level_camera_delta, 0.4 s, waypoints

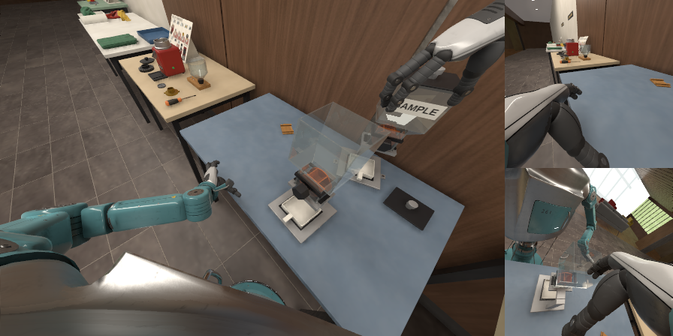R 297 160 279, 3 100 0, -100 3 -3, 96, tips 15 -16 121, 21 96 126, 4 97 126. L -87 528 370, 53 74 41, 56 5 -83, 96, tips 15 36 106, 21 -130 107, 4 -130 108. Base. Camera 587, 0 78 62, 100 0 0

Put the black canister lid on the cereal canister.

R582560507500540501470t500516503i500485500m500484500 L500500500499501501500t500500500i500500500m501500500 B500500500
